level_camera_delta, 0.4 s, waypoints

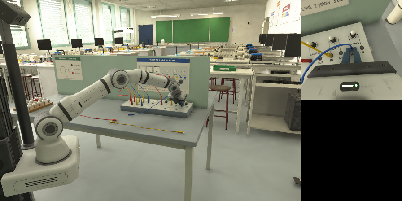R 203 461 1427, 35 75 56, 85 0 -53, 11. Base. Camera 525, -1 29 96, 100 3 0

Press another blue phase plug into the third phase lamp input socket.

R500510500499500501491 B500500500
